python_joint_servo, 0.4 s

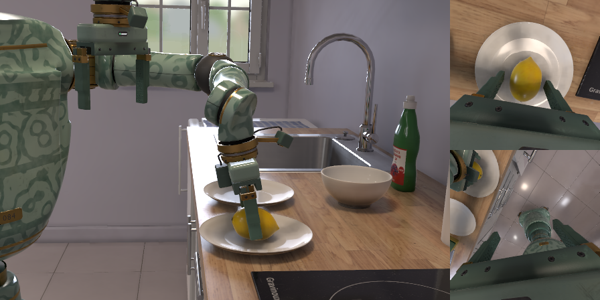R joints 131 1 -95 84 -92 109 -134, 407 62 247, 0 0 -100, 0 -100 0, 110. L joints 97 33 -95 83 110 -103 128, 585 218 34, 14 14 -98, 70 -71 0, 82. Torso joints 310. Camera 1142 -533 367, -62 75 -21, 77 64 2
right.servo_j([2.278, 0.019, -1.665, 1.463, -1.609, 1.895, -2.337])
right.gripper.move(0.110)
left.servo_j([1.687, 0.582, -1.657, 1.453, 1.914, -1.791, 2.230])
left.gripper.move(0.082)
torso.move(0.310)

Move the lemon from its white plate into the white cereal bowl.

left.servo_j([1.687, 0.581, -1.657, 1.450, 1.915, -1.792, 2.228])
left.gripper.move(0.052)
